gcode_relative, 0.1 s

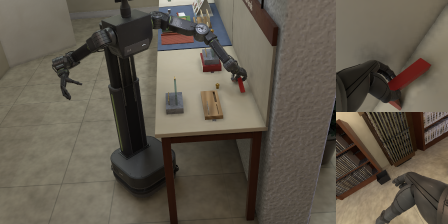R 234 -511 314, 79 39 -47, 27 -91 -30, 81, tips 13 -10 103, 18 89 104, 3 90 105, -11 90 102, -24 88 86. L 545 513 70, -41 26 -88, -53 -85 0, 26, tips 13 -18 104, 20 -56 105, 5 -56 106, -8 -34 54, -18 -33 49. Base. Camera 1879 -1162 1246, -66 51 -55, 65 76 -7

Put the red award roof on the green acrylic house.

T2 G91 G1 X0.1 Y0.1 Z7.2 A0.0 B0.0 C0.0 S10.0
